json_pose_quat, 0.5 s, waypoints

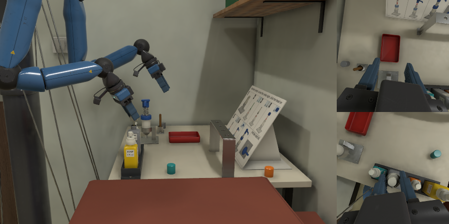R 345 -76 189, 45 23 -86, 45 -89 0, 30. L 479 181 260, 50 -5 -86, -9 -100 0, 56. Base. Camera 449 -1266 466, 3 98 -22, 100 -3 -1
{"right": {"position": [0.345, -0.076, 0.189], "rotation": [0.060, -0.939, -0.221, -0.255], "gripper": 0.030}, "left": {"position": [0.479, 0.181, 0.260], "rotation": [0.011, 0.964, -0.045, 0.260], "gripper": 0.056}, "base": [0.000, 0.000, 0.000]}

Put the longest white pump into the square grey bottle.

{"right": {"position": [0.342, -0.078, 0.174], "rotation": [0.060, -0.940, -0.221, -0.254], "gripper": 0.023}, "left": {"position": [0.480, 0.181, 0.259]}}
